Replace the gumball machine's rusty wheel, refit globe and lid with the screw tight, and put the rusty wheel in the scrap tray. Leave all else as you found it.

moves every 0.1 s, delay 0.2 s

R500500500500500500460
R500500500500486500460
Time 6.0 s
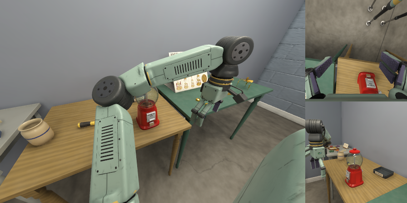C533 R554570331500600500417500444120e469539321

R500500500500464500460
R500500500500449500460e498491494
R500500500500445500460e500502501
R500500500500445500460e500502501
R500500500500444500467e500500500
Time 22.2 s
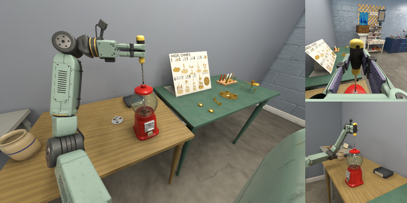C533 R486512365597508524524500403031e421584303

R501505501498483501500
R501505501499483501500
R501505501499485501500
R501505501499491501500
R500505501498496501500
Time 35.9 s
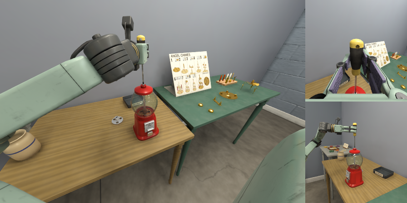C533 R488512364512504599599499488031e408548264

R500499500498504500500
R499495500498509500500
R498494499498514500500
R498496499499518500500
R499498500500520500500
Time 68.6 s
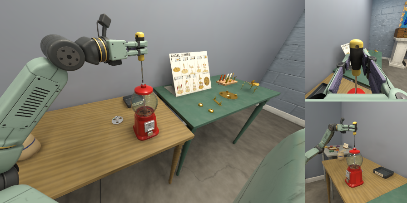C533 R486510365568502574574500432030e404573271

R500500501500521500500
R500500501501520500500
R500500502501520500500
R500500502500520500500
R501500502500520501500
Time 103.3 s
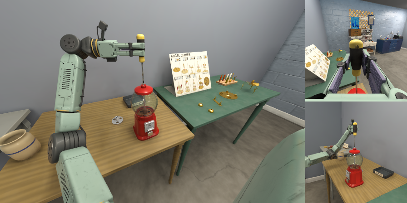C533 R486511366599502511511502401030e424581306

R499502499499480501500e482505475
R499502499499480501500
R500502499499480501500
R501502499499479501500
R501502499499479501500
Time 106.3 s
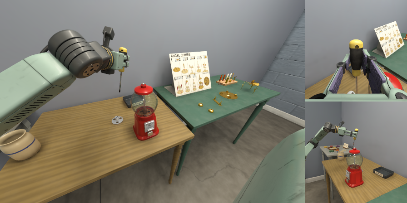C533 R464524369507524597597521487030e405553253

R468547506485499503500e498504490
R469549506483499502500e500499493
R471549506482499501500
R473549505481500500500
R472548506481501501500
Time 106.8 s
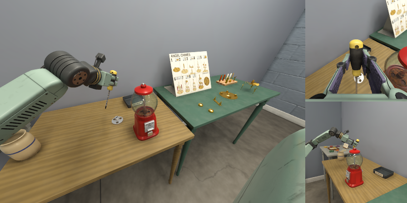C533 R446549372503549587596524483030e403558248

R470548506480502502500
R469548506480502502500
R468547506481502503500
R466544506482502504500
R464543505481503504500
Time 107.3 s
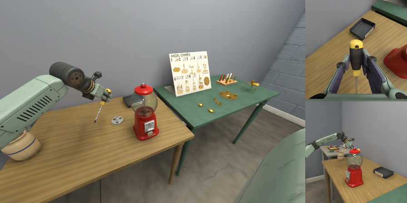C533 R430575375504576564595517473030e403560254

R464543505481503503500
R464543506482503502500
R464542506482503502500
R464543505481503503500
R466544504481503503500
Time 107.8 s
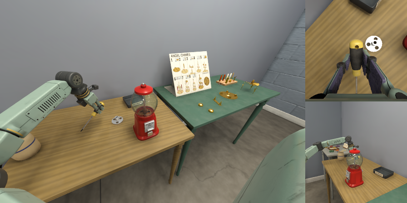C533 R411598378504594535592510462030e405562267

R470543503482503502500
R479538502486502502500
R489530502491502503500
R496520501
R499513500
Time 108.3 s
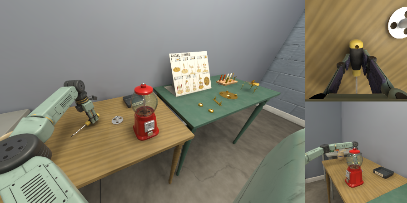C533 R397620379502600505590500455030e412568287

R500506500
hold
hold
R500500501500500500540
R500499500500500500540
R500498500500500500540
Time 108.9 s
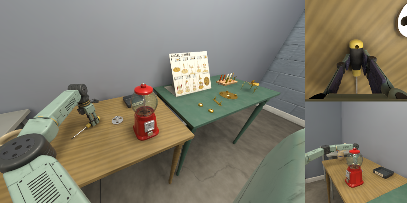C533 R396625380501600503589500455030e413570290

R500495500500500500540
R500485500500500500540
R502473500500500499540
R510463498502502496540
R521460496505506491540
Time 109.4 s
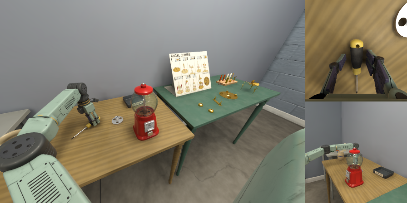C533 R396622380501600503589500455060e413569290

R532461493507508488535
R540466492507509487500
R544469492507510486500
R545469492507510485500
R545468491507509485500
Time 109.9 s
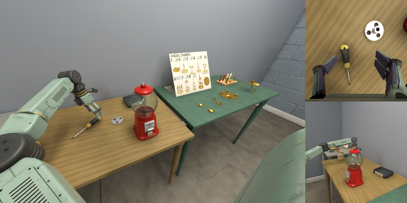C533 R409602377517598511583492445104e411563284

R545467491507509486500
R543466492507510486500
R542465493507510485500
R541464492506509485500
R540464490505509484500
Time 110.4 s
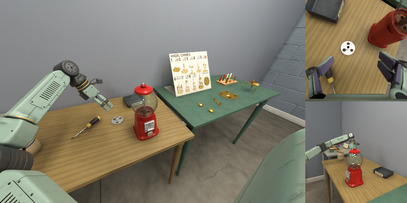C533 R432585373542589518569482430113e408564278

R541464490505508484500
R541465490505507485500
R542464491505506486500
R542465493506503488500
R542466495508501491500
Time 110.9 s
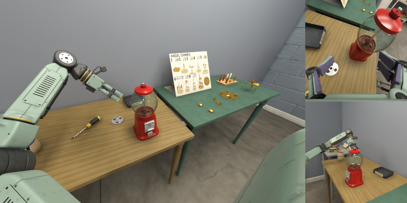C533 R454566368567572519552474419113e408567278

R543465496510499493500
R542468499512498495500
R542472500512498495500
R533486501510499495500
R523498502508500496500
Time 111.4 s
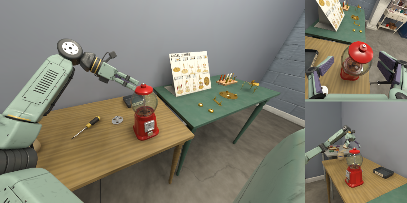C533 R476547366577558528547480414113e408566279

R513503502505500497500
hold
R500501500501500499500
hold
R500500500
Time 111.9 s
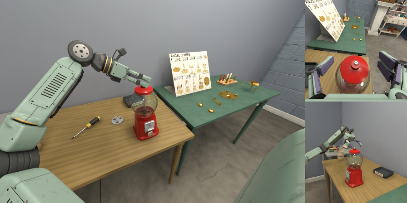C533 R487544366579550535547488412113e408568280

hold
hold
hold
R502511501
R504521502
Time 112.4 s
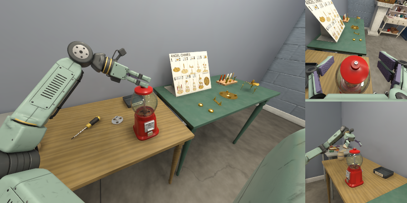C533 R487544366579549535547488412113e408569280

R504523502
R503517502
R502509501
hold
R500501500
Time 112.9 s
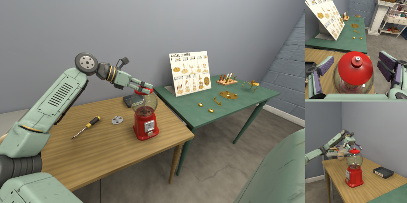C533 R489553367579549535547488412113e407574279

hold
R500500500500500501470
hold
hold
hold
hold
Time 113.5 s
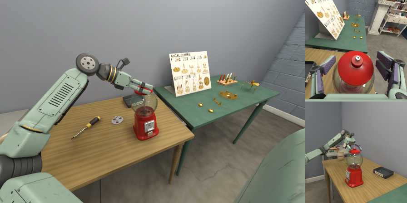C533 R489553367579550535547488412102e407574279

hold
hold
hold
R500499500500500500490
R500493500
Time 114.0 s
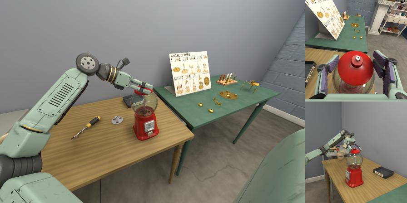C533 R489553367579550535547488412091e407574279

R500488500
R500490499
R500495499
hold
hold
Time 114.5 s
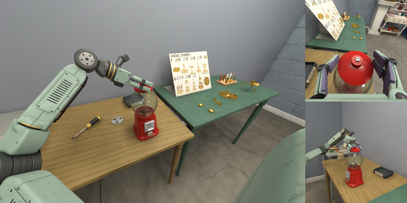C533 R489550367579550535547488412090e408572280

R500500500
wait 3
R489486497500495500500
R476475494500490500500
R461480490500485500500
R451495487500482500500
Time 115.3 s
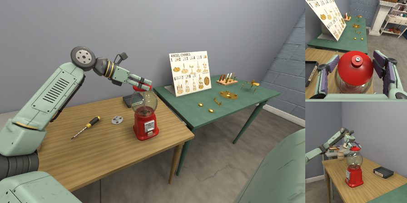C533 R486546366577550539551488415090e407571278

R448510487500481499500
R449520487500481499500
R459531489500482500500
R466541491500481501500
R475548492500482501500
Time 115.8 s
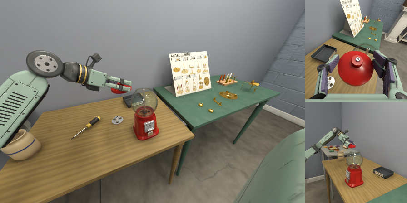C533 R461549360561549562576488436090e401571255

R481552493500483500500
R486553494499482500500
R487553494499482500500
R487552493500485500500
R485552492500489500500e507524474
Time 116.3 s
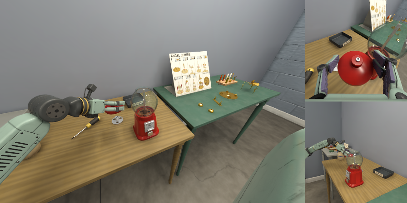C533 R450576356536549579593488465090e401581231

R484554491499493500500e508531478
R484554491e509533478
R486551492
R488549493499499501500
R492540495500498500500
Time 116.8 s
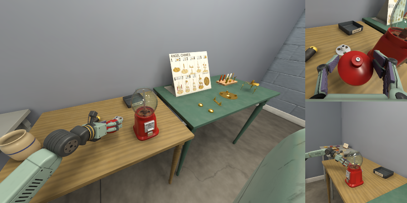C533 R442604352525549583597488478090e405594217

R496528497500498500500
R498515499
hold
hold
hold
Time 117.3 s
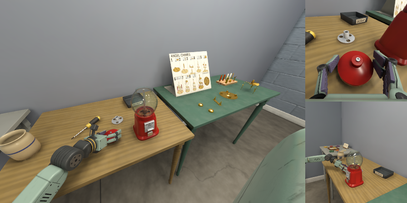C533 R439620350523549584597488480090e409606211

hold
R501507500499500500500
R501514500
R501515500
R500510500
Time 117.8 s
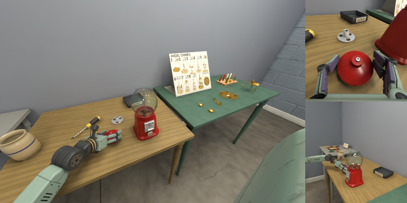C533 R439622351523550583597488480090e409606212

R500504500
hold
hold
R500504499499500500522
hold
hold
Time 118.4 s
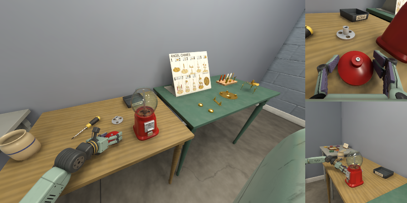C533 R439625351523550584597488480090e410608211

hold
hold
hold
R499492500
R499477500
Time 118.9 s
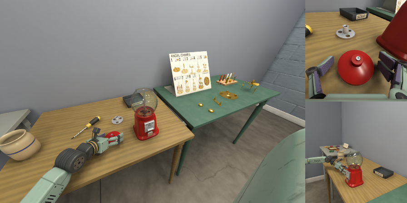C533 R440625350523550584597489480112e410608211

R505461500501503498500
R514452500502508496500
R522448501503512494500
R527449502504514493500
R529449503505515493500
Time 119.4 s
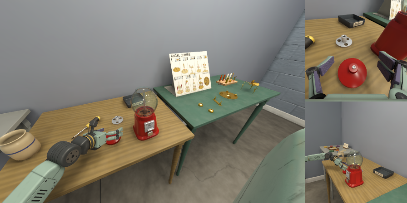C533 R442611350528549583596486475112e407601213

R529448503506515493500
R529448502506515493500
R530449501507516494500
R531451503507515495500
R532452506507512496500
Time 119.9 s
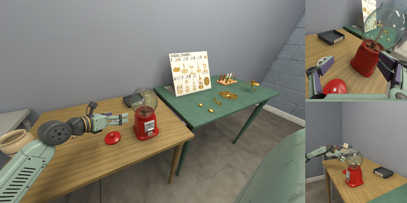C533 R456584351554537575584478450112e403599226

R533452510507509497500
R532454514507506497500
R531457519506504498500
R531459523506502498500
R530468522506501498500
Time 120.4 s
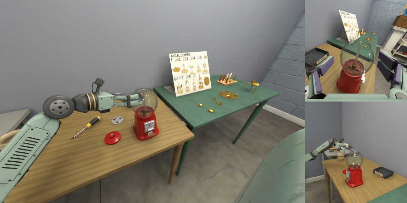C533 R473558355570525566571481432112e400592245

R524485518505501498500
R514497513504500499500
R506501507
hold
hold
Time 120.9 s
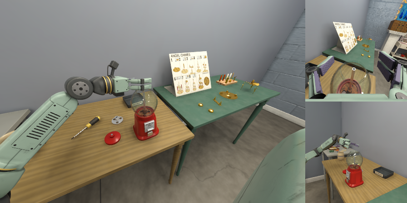C533 R486545365573518566568485429112e401582259

hold
hold
R501511502
R503521503
R503523503
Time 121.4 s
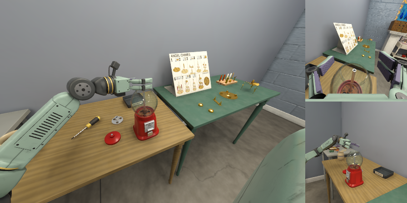C533 R487546366573517567569485429112e401582259

R503518502
R501510501
hold
R500500500
hold
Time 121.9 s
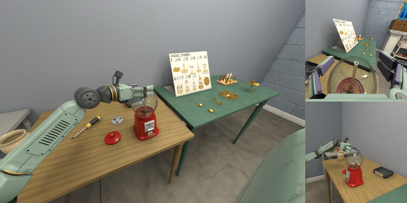C533 R488555367573517567569485429113e401587259

R500500500500501500460
R500500500500501500460
R500500500500500500460
R500500500500500500463
hold
hold
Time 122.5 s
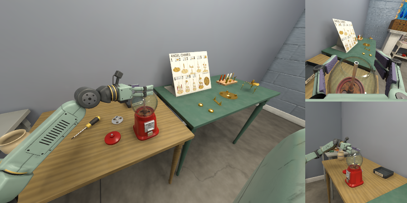C533 R488555367573517566568485428095e401587259

hold
hold
hold
hold
R500498500
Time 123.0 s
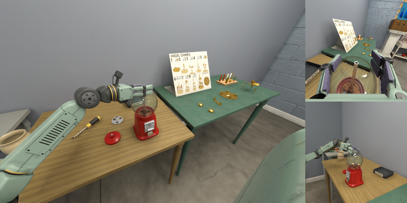C533 R488555367573517566568485428081e401587259

R500490500
R500479500
R500467500
R500459500
R500454500
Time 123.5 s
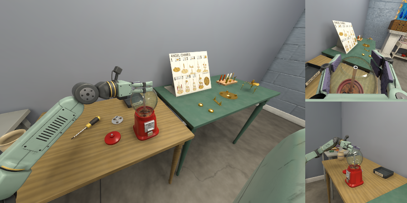C533 R488549367573518566568485428081e401585260

R500454500
R500454500
R500455500
R501457500
R501462502500499499500
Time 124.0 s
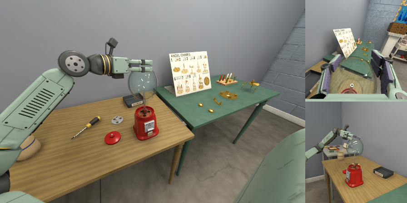C533 R488525367573518566568485428081e403570265

R501470508501498499500
R503482517501497500500
R505493529500495500500
R507503538500493500500
R507516542501493499500
